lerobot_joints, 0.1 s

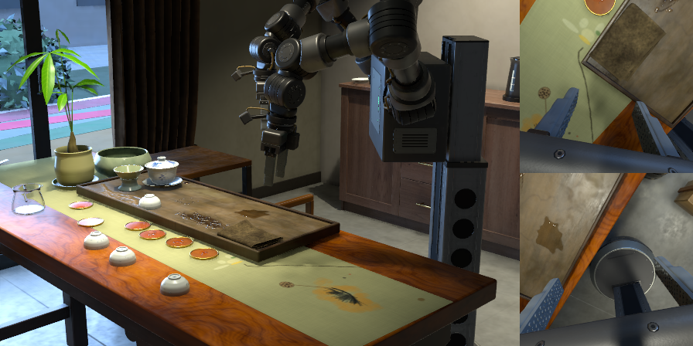R joints 144 -12 -130 97 -31 46 -156, 455 40 246, 0 0 -100, 0 -100 0, 110. L joints -18 125 14 120 -58 22 119, 420 461 195, 12 -7 -99, -34 -94 3, 66. Torso joints 619. Camera 378 2146 651, 4 -97 -26, -100 -4 -1
{"right_j1.pos": 143.5, "right_j2.pos": -11.6, "right_j3.pos": -129.5, "right_j4.pos": 96.6, "right_j5.pos": -31.1, "right_j6.pos": 46.5, "right_j7.pos": -155.6, "right_grip.pos": 100, "left_j1.pos": -17.9, "left_j2.pos": 125.3, "left_j3.pos": 14.1, "left_j4.pos": 120.4, "left_j5.pos": -57.6, "left_j6.pos": 22.5, "left_j7.pos": 119.5, "left_grip.pos": 60, "t1.pos": 619.1}

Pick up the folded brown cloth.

{"right_j1.pos": 143.5, "right_j2.pos": -11.6, "right_j3.pos": -129.5, "right_j4.pos": 96.6, "right_j5.pos": -31.1, "right_j6.pos": 46.5, "right_j7.pos": -155.6, "right_grip.pos": 100, "left_j1.pos": -22.8, "left_j2.pos": 125.0, "left_j3.pos": 16.9, "left_j4.pos": 120.5, "left_j5.pos": -52.3, "left_j6.pos": 19.2, "left_j7.pos": 114.6, "left_grip.pos": 60, "t1.pos": 619.1}
